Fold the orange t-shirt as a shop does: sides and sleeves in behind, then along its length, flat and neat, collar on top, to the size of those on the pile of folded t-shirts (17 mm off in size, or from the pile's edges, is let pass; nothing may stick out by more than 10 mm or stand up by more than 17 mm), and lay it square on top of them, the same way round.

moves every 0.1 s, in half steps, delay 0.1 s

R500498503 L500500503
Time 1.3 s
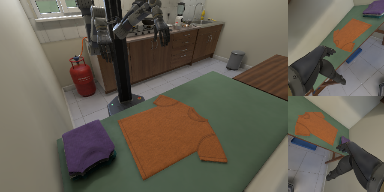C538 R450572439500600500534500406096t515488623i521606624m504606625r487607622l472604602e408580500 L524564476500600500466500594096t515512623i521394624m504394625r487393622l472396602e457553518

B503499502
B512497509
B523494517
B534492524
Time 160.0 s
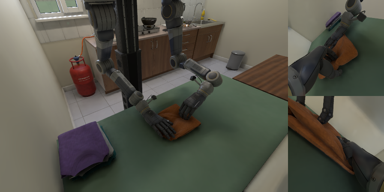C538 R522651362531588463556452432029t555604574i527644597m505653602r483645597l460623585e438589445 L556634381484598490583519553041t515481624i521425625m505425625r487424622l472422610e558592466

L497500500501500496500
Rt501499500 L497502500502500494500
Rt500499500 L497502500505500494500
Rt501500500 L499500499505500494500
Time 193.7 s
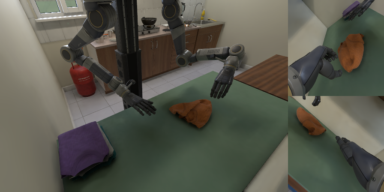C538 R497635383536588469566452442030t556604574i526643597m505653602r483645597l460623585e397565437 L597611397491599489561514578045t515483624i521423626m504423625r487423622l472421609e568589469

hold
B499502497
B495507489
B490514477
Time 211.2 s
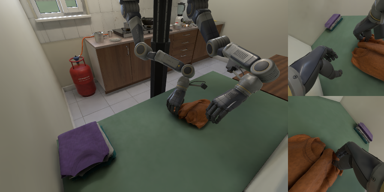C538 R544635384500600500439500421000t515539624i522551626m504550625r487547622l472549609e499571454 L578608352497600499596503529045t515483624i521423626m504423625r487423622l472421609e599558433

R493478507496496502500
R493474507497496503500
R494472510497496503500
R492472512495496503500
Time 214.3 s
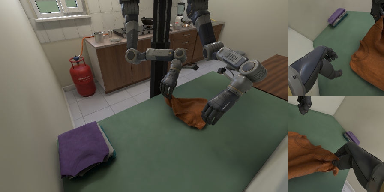C538 R535617399491599485449483416000t515539624i522551626m504550625r487547622l472549609e483582463 L574612355498600500590502544045t515483624i521423626m504423625r487423622l472421609e598567438

L478528513500474497500
L480528514501474499500
L481530513501474499500
L482534511499480499500
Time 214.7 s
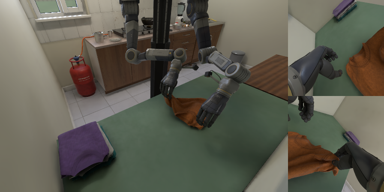C538 R535617399491599485449483416000t515539624i522551626m504550625r487547622l472549609e483582463 L569619357500600500579500562045t515483624i521423626m504423625r487423622l472421609e595575446

L484538512499486499500
L488538511500490500500
L493538507500494500500
L498536506500496500500
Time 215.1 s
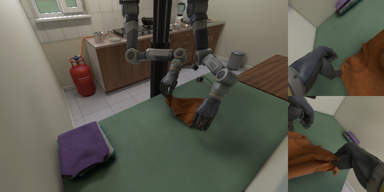C538 R535617399491599485449483416000t515539624i522551626m504550625r487547622l472549609e483582463 L566627359500600500572500570045t515483624i521423626m504423625r487423622l472421609e593580451

L497530503
L499522501
L499512501
L499504501
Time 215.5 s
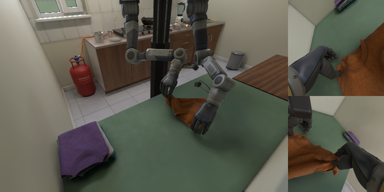C538 R535617399491599485449483416000t515539624i522551626m504550625r487547622l472549609e483582463 L566634359500600500571500570045t515483624i521423626m504423625r487423622l472421609e592581452

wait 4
L497498503
L496496504
hold
hold
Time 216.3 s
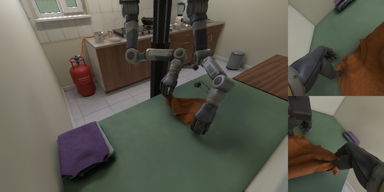C538 R535617399491599485449483416000t515539624i522551626m504550625r487547622l472549609e483582463 L566634359500600500571500570045t515483624i521423626m504423625r487423622l472421609e592581452

L499498501
hold
L499500501
L499502501
L499502501
L499502501
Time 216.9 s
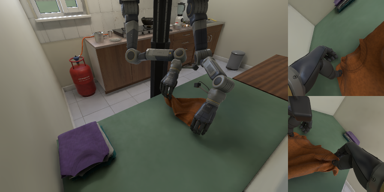C538 R535617399491599485449483416000t515539624i522551626m504550625r487547622l472549609e483582463 L566634359500600500571500570045t515483624i521423626m504423625r487423622l472421609e592581452

L500504503
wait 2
L497500503
L497502503
hold
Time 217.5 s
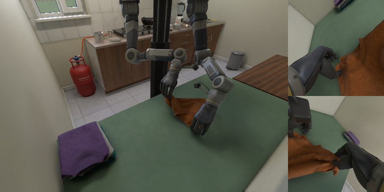C538 R535617399491599485449483416000t515539624i522551626m504550625r487547622l472549609e483582463 L566635359500600500571500570045t515484624i521423626m504423625r487423622l472421609e592581452

L499502501
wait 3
L500502503t500497500i500502500m500501500r500506500l500506500
L500502506t500491499i500505499m500502499
L502502507t500498500i500501500m500501500
L503502505t501491499i500504500m500503500r500502500l500502500
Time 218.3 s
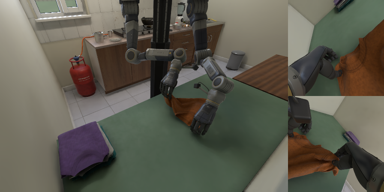C538 R535617399491599485449483416000t515539624i522551626m504550625r487547622l472549609e483582463 L566635359500600500571500570043t515482624i521425625m504424625r487427622l472425609e592581452

L502502504t500498500
L500502506t500499500i500501500m500500501r500502500l501502500
L500502506t500493499i500503499m500501499r500503500l501503500
L502502504t500498500i500503500m500503500r500502500l500502500
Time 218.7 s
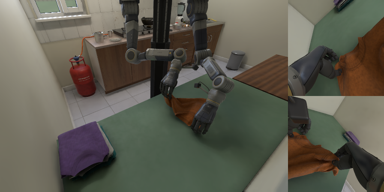C538 R535617399491599485449483416000t515539624i522551626m504550625r487547622l472549609e483582463 L567635360500600500571500570037t515479624i521428625m504426625r487429622l472428609e592581453

L502502504t500497500i500504500m500505500r500503500l500503500
L500502506t500497501i500503501
L502502507i500504500m500505500r500504500l500504500
Lt500496500i500504500m500505500
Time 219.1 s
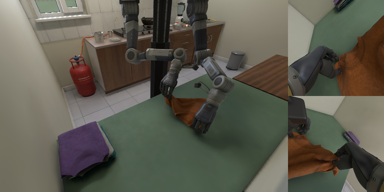C538 R535617399491599485449483416000t515539624i522551626m504550625r487547622l472549609e483582463 L567635360500600500571500571030t515476624i521432625m504430625r487433622l472431609e592582453

L503504505t500495500i500506500m500505500r500504500l500504500
Lt500495500i500504500m500505500
L502502507t500495500i500505500m500505500r500504500l500504500
Lt500494500m500504500
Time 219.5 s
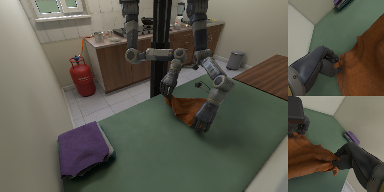C538 R535617399491598485449483416000t515539624i522551626m504550625r487547622l472549609e483582463 L568635361500600500571500571020t515473625i521438626m504437625r487437622l472435609e592582454

L503504505t500494500i500505500m500505500r500505500l500504500
Lt500494500r500503500
L502504507t500493500i500506500m500505500r500505500l500505500
Lt500492499i500506500m500505500r500505500l500505500
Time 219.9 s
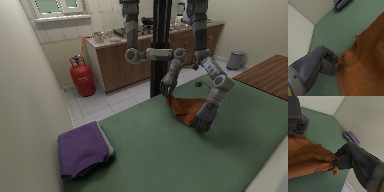C538 R535617399491598485449483416000t515539624i522551626m504550625r487547622l472549609e483582463 L569635362500600500571500571011t515469625i521443626m504442625r487442622l472440609e593582454

L502504504t500491499i500507500m500506500r500505500l500505500
Lt500496499i500507499m500506500r500505500l501505500
Li500507498m500506499r500505500l501505500
Lt500492498m500502499r500505500l500505500
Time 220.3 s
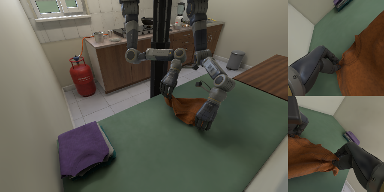C538 R535617399491599485449483416000t515539624i522551626m504550625r487547622l472549609e483582463 L569635362500600500571500570001t515465626i521448626m504448626r487448622l472446609e593583455

Lt501482495i499508497m500503498
Lt502474491i498512495m500505497l500502500
Lt503472489i498514494m501506496
hold
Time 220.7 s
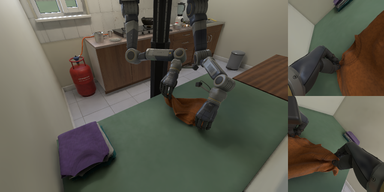C538 R535617399491598485449483416000t515539624i522551626m504550625r487547622l472549609e483582463 L569635362500600500571500570000t515463625i521450626m504449626r487453622l472451609e593583455

L499502501t503473489m501506497
hold
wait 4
R499498504 L500498503
L500492503497502500500
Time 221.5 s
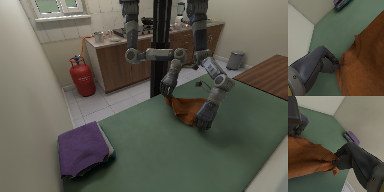C538 R535617399491599485449483416000t515539624i522551626m504550625r487547622l472549609e483582463 L569635362500600500571500570000t515463625i520450626m505449625r487453622l472451609e593583455

R496498504499498501500 L500484503496502502500
R495496506 L499474504496502504500
R494494510497498500500 L499466504495504506500
R494492510497498500500 L500462503493506507500
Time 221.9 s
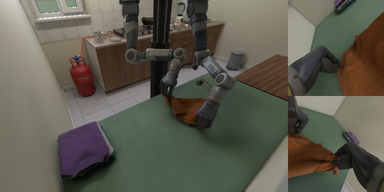C538 R535617400490598485450482416000t515539624i522551626m504550625r487547622l472549609e482582464 L569632362498600498572503570000t514461625i520449626m505450625r487453622l472451609e593583456

R494492510496498502500 L500460503492506509500
R494490510495496503500 L497460503491504510500
R495488512493494505500e487502502 L497462503491506510500
R495488514492496503500 L499460504491506510500
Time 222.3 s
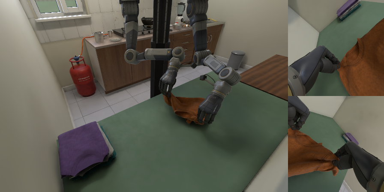C538 R534615402490598481452479415000t515539624i522551626m504550625r487547622l472549609e481584465 L569624362491599492574512566000t514461625i520449626m505450625r487453622l472451609e594584458

R494486513492496503500 L497460503491506510500
R495486512493494505500 L496462502489506512500
R495484512493496505500 L496462502489506512500
R495484512492496503500 L495462503492506512500
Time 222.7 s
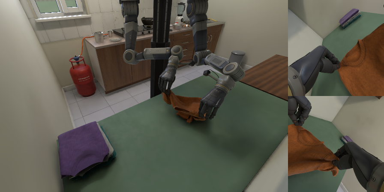C538 R533612404487596475456472415000t515539624i522551626m504550625r487547622l472549609e478585467 L568615362482597485576523561000t514461625i520450626m505450625r487453622l472451609e595584459

R494482510492496503500 L495462503492504512500
R494482510492496503500 L496462502489504512500
R494480510490496505500 L493464502489504512500
R492478509488496505500 L492464501491502513500
